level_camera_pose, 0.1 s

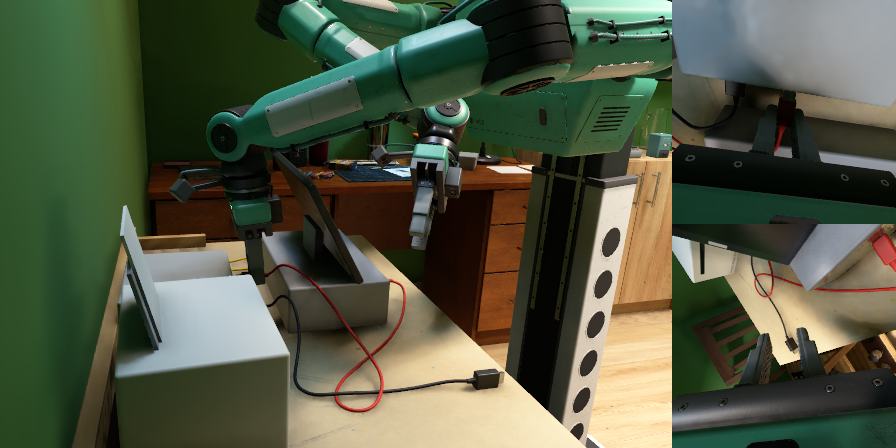R 127 235 752, -23 69 -69, 22 72 66, 28. L -107 310 769, 10 100 2, -27 1 96, 16. Camera 372, 1 28 96, 100 -4 0
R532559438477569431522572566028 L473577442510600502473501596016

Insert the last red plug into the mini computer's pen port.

L473582442509600502473500596000
